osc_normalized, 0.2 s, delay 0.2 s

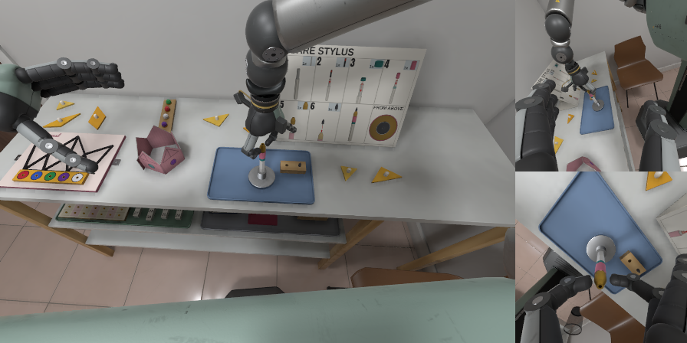R 506 -45 146, 0 1 -100, 69 -72 -1, 23, tips 0 -21 128, 23 102 130, 0 19 130, -23 102 129. L 405 224 362, -4 -93 -36, -90 19 -40, 126, tips 0 76 145, 23 -74 147, 0 -74 147, -23 -74 147. Camera 125 -3 604, 56 -4 -83, -7 -100 0

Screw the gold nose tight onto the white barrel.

[0.000, 0.000, 0.000, 0.000, 0.001, 0.231, 0.76, 0.000, 0.030, 0.000, 0.000, 0.000, 0.000, 0.000, -0.028, 0.001, 0.000, 0.000, 0.000, 0.000, 0.000, 0.000, 0.000, 0.000, 0.000, -1.00, 0.000, 0.000, 0.000, 0.000, 0.000, 0.000, 0.000, 0.000, 0.000, 0.000, 0.000, 0.000]
